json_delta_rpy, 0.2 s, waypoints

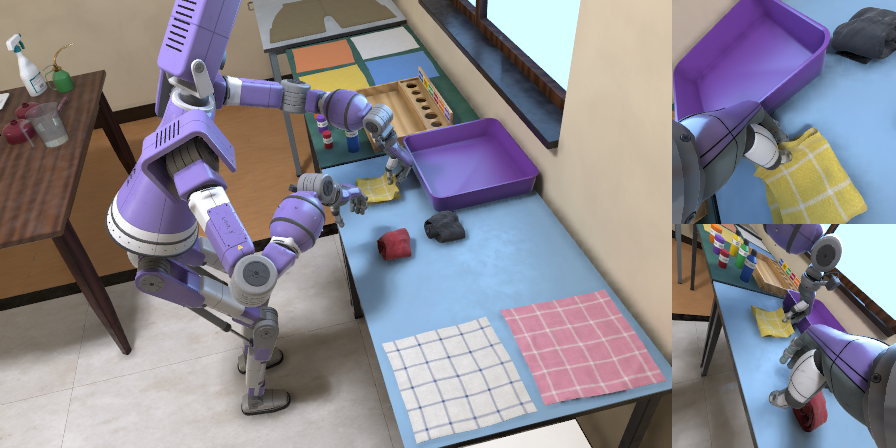R 412 -141 863, 5 4 -100, 74 67 6, 46, tips 15 16 124, 21 77 125, 4 77 125, -13 78 122. L 588 46 797, -37 2 -93, -93 6 37, 0, tips 15 -42 123, 21 -55 125, 4 -56 124, -13 -51 122. Base. Camera 278 -1318 1876, 6 75 -66, 97 -20 -13

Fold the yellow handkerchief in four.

{"right": {"position": {"x": -0.1, "y": 0.2, "z": 0.0}, "grip": 0.49, "thumb": {"thumb_x": 0.1, "thumb_y": -0.3, "thumb_z": 0.0}, "middle": {"middle_x": 0.0, "middle_y": 0.1, "middle_z": 0.0}, "ring": {"ring_x": 0.0, "ring_y": 0.2, "ring_z": 0.0}}, "left": {"position": {"x": 4.2, "y": -0.5, "z": -2.5}, "rotation": {"roll": 0.0, "pitch": -1.4, "yaw": 0.0}, "thumb": {"thumb_x": 1.0, "thumb_y": -3.5, "thumb_z": -1.5}, "index": {"index_x": 0.0, "index_y": 3.0, "index_z": -1.5}, "middle": {"middle_x": 0.0, "middle_y": 0.1, "middle_z": 0.3}, "ring": {"ring_x": 0.0, "ring_y": -3.0, "ring_z": 0.0}}, "base": {"forward": -0.1, "left": 0.0, "turn_left": 0.0}}
